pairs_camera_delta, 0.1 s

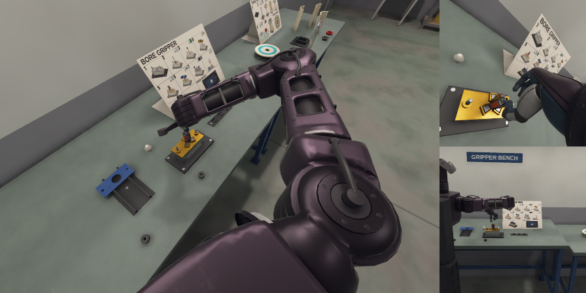R -127 -64 614, 4 52 85, -41 -77 49, 13, tips 15 22 91, 14 57 91, 6 37 62, -9 34 55, -18 33 49. Base. Camera 618, 0 -56 -83

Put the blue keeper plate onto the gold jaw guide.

position x=-40 y=+14 z=-16 rotation rx=-0.3 ry=-2.1 rz=-3.2 grip=+1 thumb thumb_x=+0 thumb_y=+0 thumb_z=+0 index index_x=+0 index_y=+1 index_z=+0 middle middle_x=+0 middle_y=+0 middle_z=-1 ring ring_x=+0 ring_y=+0 ring_z=+0 little little_x=+0 little_y=+0 little_z=+0 | base forward=+0 left=+0 turn_left=+0.0
